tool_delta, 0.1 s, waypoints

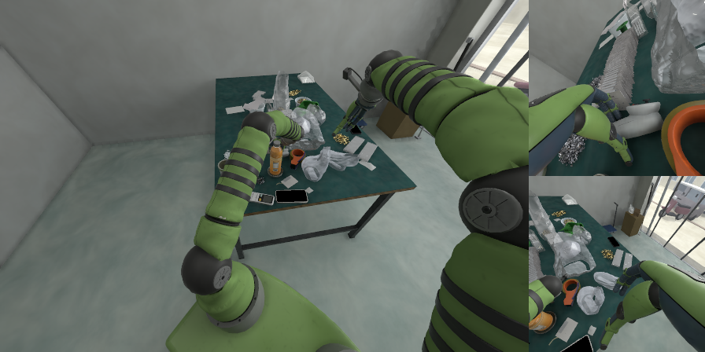R 284 370 564, -30 95 7, 72 17 67, 77, tips 15 -6 144, 23 86 144, 6 87 144. L 78 720 809, -11 99 -7, 59 1 -81, 60, tips 15 -3 145, 23 -78 144, 6 -78 143. Camera 741, 0 74 67, 100 0 0

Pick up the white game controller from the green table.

R500500500499500499501t500501501i500500500m500500500 L501500504500499500477t500487501i500512500m500512500
